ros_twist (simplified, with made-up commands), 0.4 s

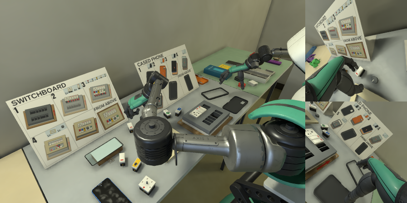R 470 -248 125, 0 0 -100, 94 34 0, 96, tips 15 -12 123, 21 106 124, 4 106 125, -13 107 122, -28 104 102. L 598 291 89, -1 -2 -100, -61 -79 3, 48, tips 15 -15 124, 23 -78 125, 6 -78 126, -10 -40 66, -21 -39 60. Camera 17 612 633, 67 -47 -58, -59 -81 -2

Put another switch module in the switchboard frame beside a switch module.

right_twist: {linear: {x: 0.000, y: 0.000, z: 0.000}, angular: {x: 0.00, y: 0.00, z: 0.00}}
right_gripper: {position: 0.096}
right_thumb: {thumb_x: 0.000, thumb_y: 0.000, thumb_z: 0.000}
right_index: {index_x: 0.000, index_y: 0.000, index_z: 0.000}
right_middle: {middle_x: 0.000, middle_y: 0.000, middle_z: 0.000}
right_ring: {ring_x: 0.000, ring_y: 0.000, ring_z: 0.000}
right_little: {little_x: 0.000, little_y: 0.000, little_z: 0.000}
left_twist: {linear: {x: 0.035, y: 0.082, z: -0.059}, angular: {x: 0.03, y: -0.02, z: 0.84}}
left_gripper: {position: 0.048}
left_thumb: {thumb_x: 0.000, thumb_y: 0.000, thumb_z: 0.000}
left_index: {index_x: 0.000, index_y: 0.000, index_z: 0.000}
left_middle: {middle_x: 0.000, middle_y: 0.000, middle_z: 0.000}
left_ring: {ring_x: 0.000, ring_y: 0.000, ring_z: 0.000}
left_little: {little_x: 0.000, little_y: 0.000, little_z: 0.000}
